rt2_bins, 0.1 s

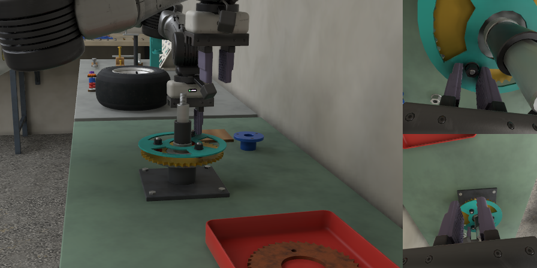R 504 -334 271, 0 0 -100, -97 -23 0, 23. L 476 -80 110, 2 -6 -100, -99 -15 -1, 23. Base. Camera 419 -1238 418, 7 96 -27, 100 -6 3

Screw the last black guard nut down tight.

0 128 128 128 128 128 128 194 126 127 128 128 128 165 236 128 128 128
